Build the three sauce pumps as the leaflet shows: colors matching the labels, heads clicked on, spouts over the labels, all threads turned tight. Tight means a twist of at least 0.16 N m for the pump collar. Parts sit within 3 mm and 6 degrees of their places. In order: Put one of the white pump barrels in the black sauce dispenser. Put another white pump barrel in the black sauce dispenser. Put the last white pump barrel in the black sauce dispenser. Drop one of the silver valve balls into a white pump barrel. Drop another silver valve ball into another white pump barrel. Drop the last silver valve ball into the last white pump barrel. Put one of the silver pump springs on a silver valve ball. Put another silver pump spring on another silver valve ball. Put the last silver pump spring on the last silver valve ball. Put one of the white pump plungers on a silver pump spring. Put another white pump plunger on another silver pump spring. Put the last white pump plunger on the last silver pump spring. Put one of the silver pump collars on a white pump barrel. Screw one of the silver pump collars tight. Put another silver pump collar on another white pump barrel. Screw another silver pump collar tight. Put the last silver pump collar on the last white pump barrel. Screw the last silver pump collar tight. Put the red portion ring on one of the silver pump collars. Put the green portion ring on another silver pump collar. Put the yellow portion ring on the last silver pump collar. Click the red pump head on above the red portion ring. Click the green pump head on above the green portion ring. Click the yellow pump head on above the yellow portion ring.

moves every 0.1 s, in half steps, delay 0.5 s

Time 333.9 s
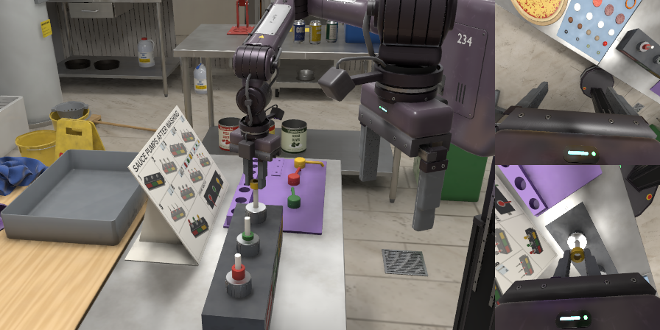C525 R501646531500600500584500446025e527548594 L542575390500600500469500595110e618502395

R502514501
R502528501
R502540501
R502544501
R502538504
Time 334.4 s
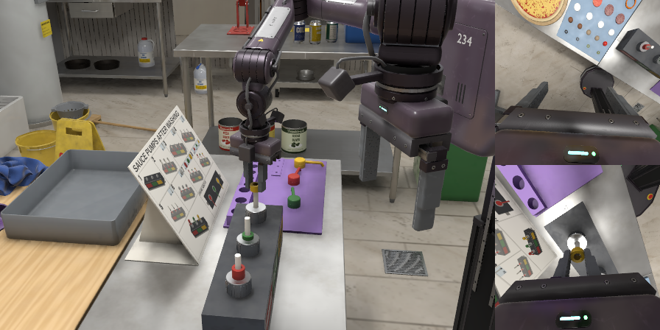C525 R501647531500600500584500446025e527548594 L542575390500600500469500595110e618502395

R503522502500500500513e492504486
R502508501
hold
hold
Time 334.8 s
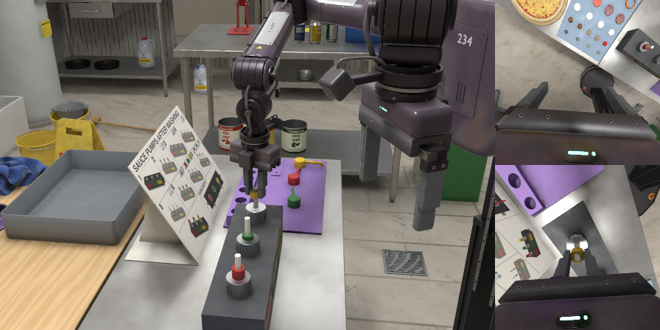C525 R501654531500600500584500446025e526552592 L542575390500600500469500595110e618502395

hold
hold
hold
hold
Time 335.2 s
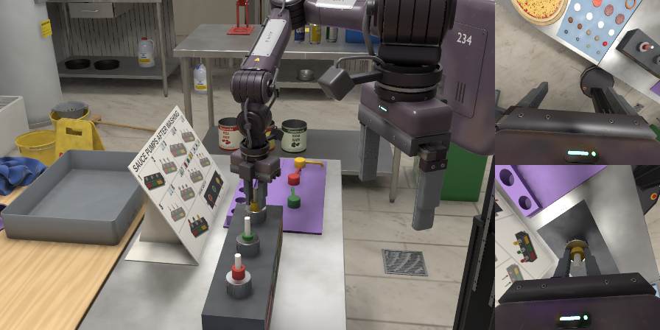C525 R501659531500600500584500446037e525552591 L542575390500600500469500595110e618502395

R502482504500500500516
R505464510500502500500
R515456537500504500500
R524458567500506500500
R530478589499506502500
R531504597500508500500
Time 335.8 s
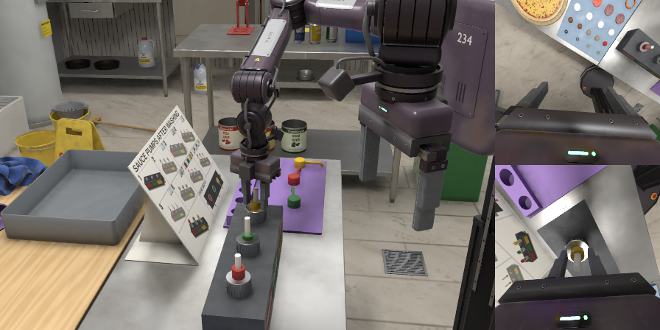C525 R501658531500600500584500446038e525552592 L542575390500600500469500595110e618502395

R533522598501508498500
R531532594500508500500
R530536592500508500500
R530538592500508500500
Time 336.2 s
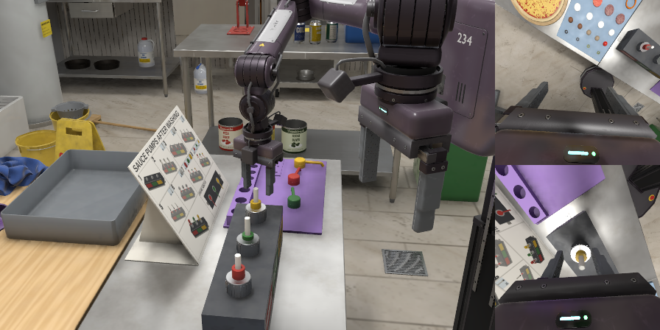C525 R505649544499600500582500443054e535550605 L542575389500600500469500595110e618502395

R530538592502508501500
R532540593502508501500
R532538593500508500500
R532538593500508500500
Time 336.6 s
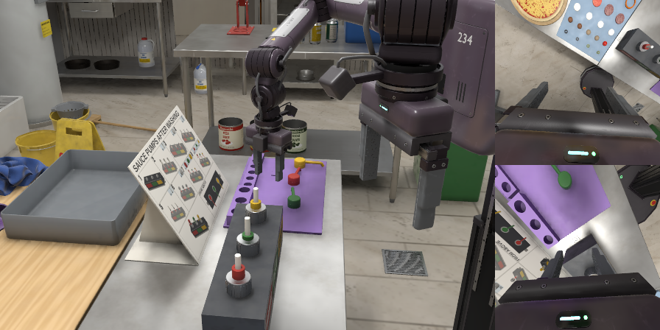C525 R511655563500600500578500438054e552555619 L542575390500600500469500595110e618502395

R531538590500508500500
R530538589500508500500
R528538591502508501500
R530538592502508501500
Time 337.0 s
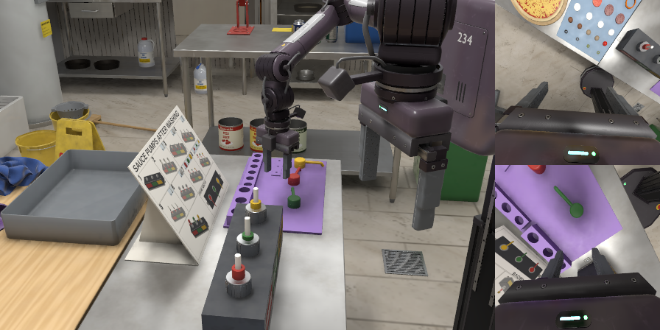C525 R517664583500600500575500433054e568558626 L542575390500600500469500595110e618502395

R530538589500508500500e510492504
R528536583500506500500e502490501
R522526563502504501500e496492500
R515514540501504503500e492492502
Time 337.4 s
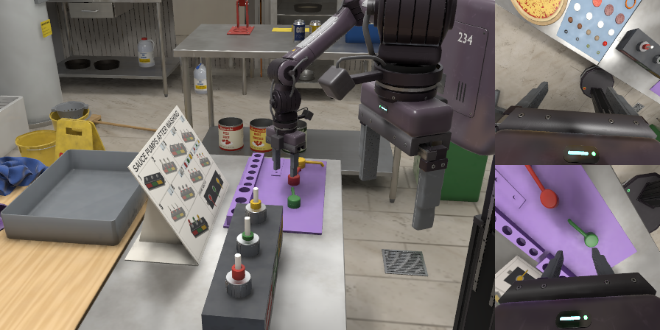C525 R524674606500600500570500428054e579558629 L542575390500600500469500595110e618502395

R508506517
R504500505
hold
hold
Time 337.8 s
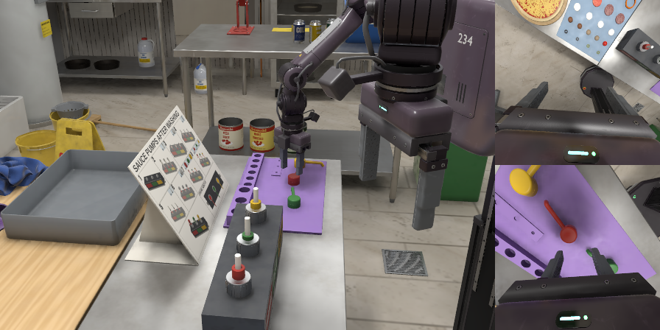C525 R530681623500600500567500425054e580557629 L542575390500600500469500595110e618502395

hold
hold
hold
R502498497
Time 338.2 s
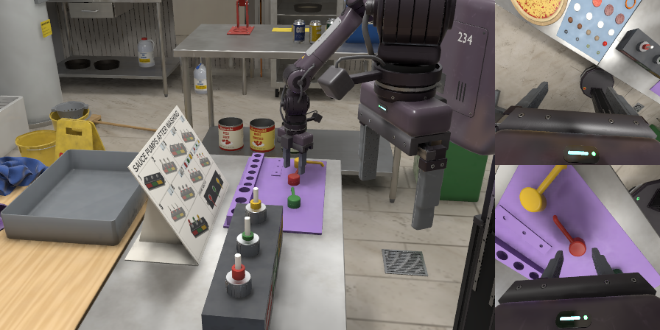C525 R531683627500600500566500425054e580556629 L542575390500600500469500595110e618502395

hold
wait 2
R503508499
R503520499
R503532499
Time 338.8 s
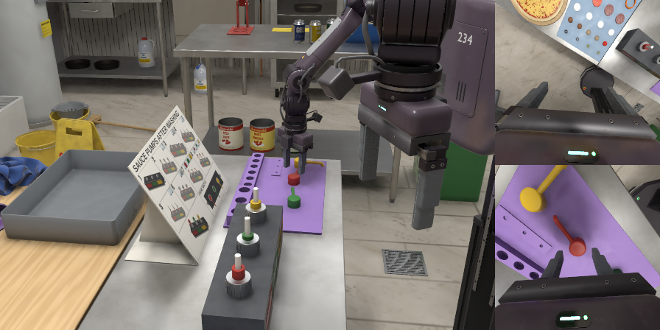C525 R531683626499600500566500425054e580556629 L542575390500600500469500595110e618502395

R502538501
R500532500
R501524498
R504512498
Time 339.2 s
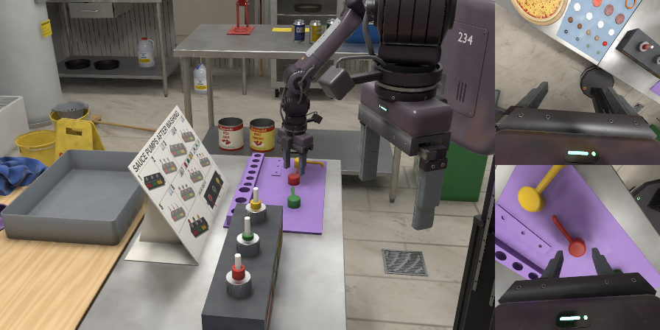C525 R531685626499600500566500425054e578556629 L542575390500600500469500595110e618502395

hold
R503498499500500500500
R503498499500500500471
hold
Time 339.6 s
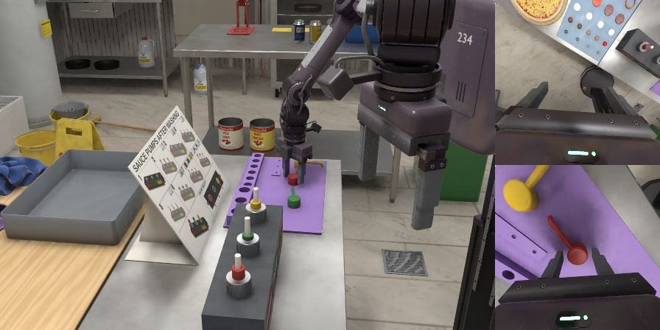C525 R531693626500600500566500425054e570558627 L542575390500600500469500595110e618502395

hold
hold
hold
hold
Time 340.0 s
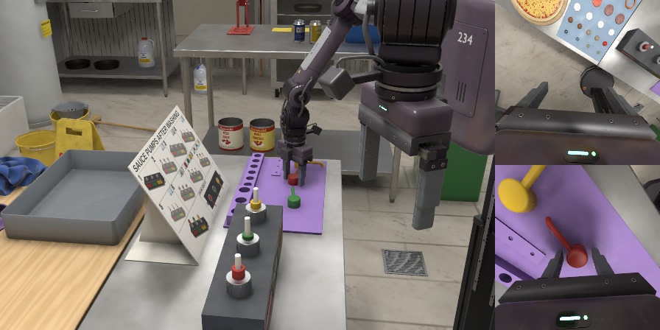C525 R531693626500600500566500425054e570558627 L542575390500600500469500595110e618502395

hold
hold
hold
hold
R501480498
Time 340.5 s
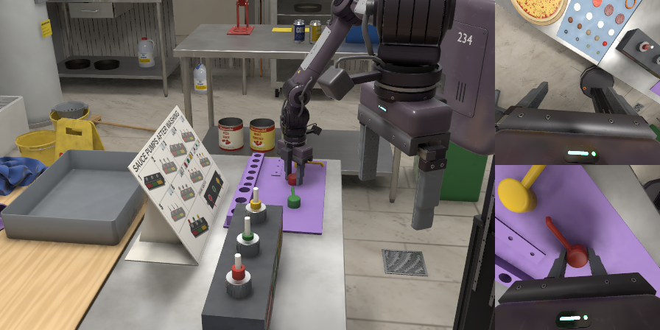C525 R531693626500600500566500425036e570558627 L542575390500600500469500595110e618502395

R500458496500498500500
R500430488500490500500
R499408478500482500500
R494402464500470500500
R490406451501458498500
R484414438501446498500
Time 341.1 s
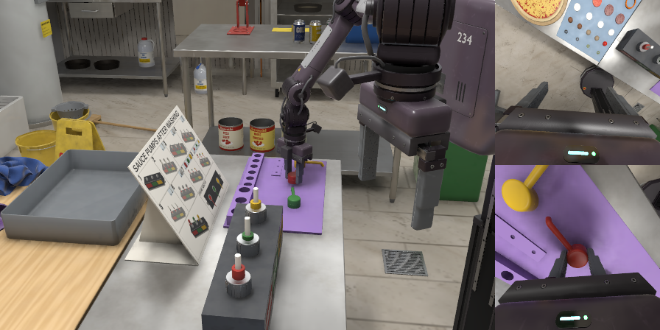C525 R531689626500600500566500425036e574557628 L542575390500600500469500595110e618502395

R482424427500436500500
R481438420500432500500
R482450418499430497500
R481458420501430498500
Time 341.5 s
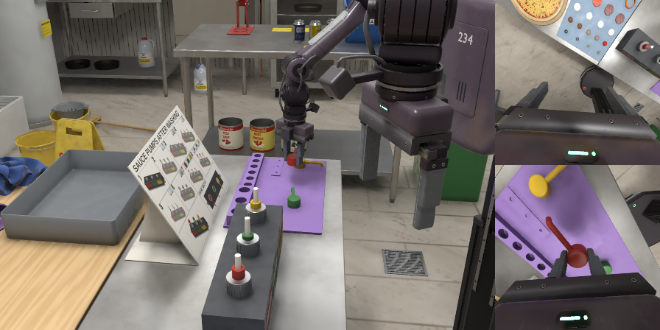C525 R529669619499600500581501441036e587553630 L543575390500600500469500595110e618502395

R481464420500430500500
R481470420500430500500
R482474418498430499500
R481478420498430499500
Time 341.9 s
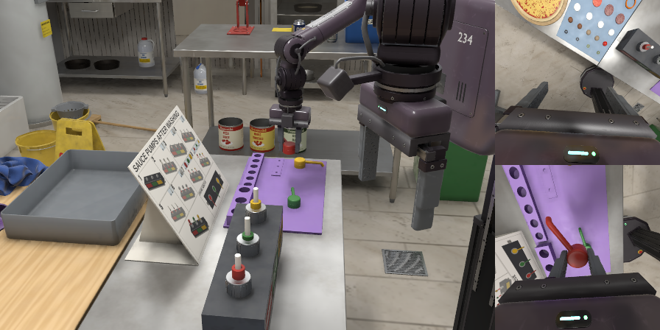C525 R524653600500600500600500495036e585552629 L542575390500600500469500595110e617502395

R483482421500432500500
R483486421500432500500
R481486420499430502500
R481488420499430502500e425510465
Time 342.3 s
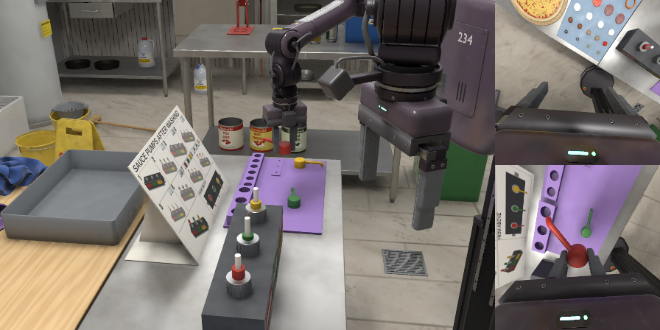C525 R520648585500600500591500541036e574554628 L542575390500600500469500595110e618502395

R483490421500432500500e424504460
R482492423500432500500
R480494422500430500500
R481494420500430500500e428488441 Le494500501
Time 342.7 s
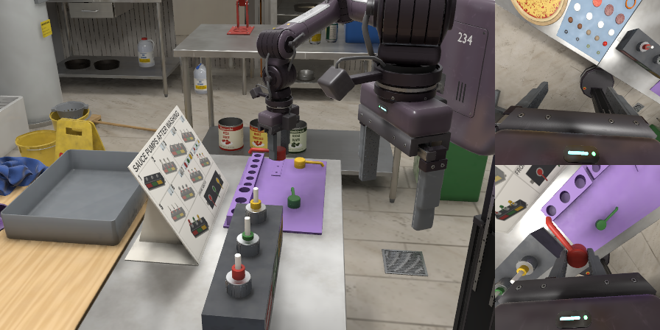C525 R515645567500600500558500582036e559557623 L542575390500600500469500595110e618502395

R481496420500432500500e430470435
R480494422499432502500e437460430 Le494498499
R482496423497430501500e443454425
R484496424498430499500e450454422
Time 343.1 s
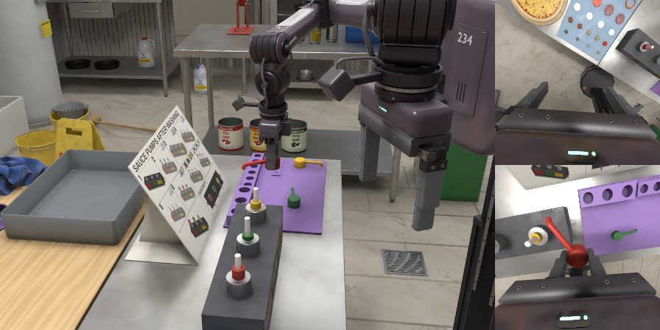C525 R511643550500600500508500600036e544559613 L542575390500600500469500595110e618502395

R482496423500432500500e454464415
R482494423499432502500e462476417
R482494423499430502500
R481496425500430500500
